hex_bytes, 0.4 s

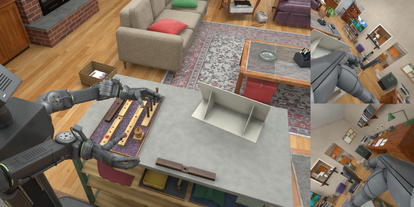R -85 628 476, 89 1 46, 46 15 -88, 81, tips 13 -10 103, 18 89 104, 3 90 105, -11 90 102, -24 88 86. L -20 691 758, 64 6 -76, -76 -11 -64, 81, tips 13 10 103, 18 -89 104, 3 -89 105, -11 -90 102, -24 -88 86. Base. Camera 1165, -1 68 73, 100 1 0

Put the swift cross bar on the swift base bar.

8008008008008008000008008008008008008008008008008008008008008008008877776C17797048304518017438107FF8CB8118008C58008018C980180688F843800800800
